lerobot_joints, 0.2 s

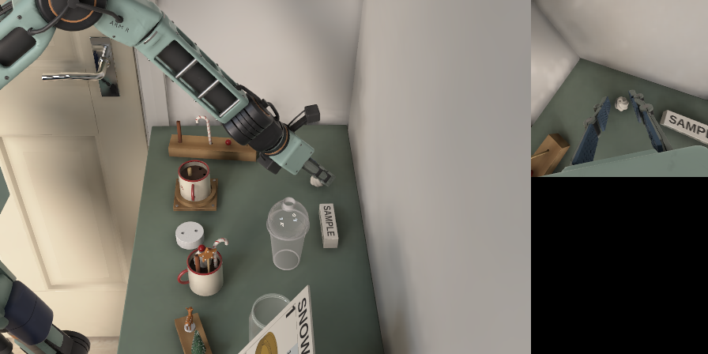R joints -33 52 -12 92 -84 -20 75, 647 343 896, 45 44 -78, 70 -71 0, 44. Torso joints 399. Camera 632 -671 1842, -6 72 -69, 100 9 1
{"j1.pos": -33.0, "j2.pos": 51.8, "j3.pos": -12.5, "j4.pos": 92.0, "j5.pos": -84.3, "j6.pos": -19.7, "j7.pos": 74.9, "grip.pos": 32, "t1.pos": 399.4}

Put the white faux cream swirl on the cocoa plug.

{"j1.pos": -33.0, "j2.pos": 52.5, "j3.pos": -12.3, "j4.pos": 91.6, "j5.pos": -83.3, "j6.pos": -19.5, "j7.pos": 73.9, "grip.pos": 32, "t1.pos": 399.4}
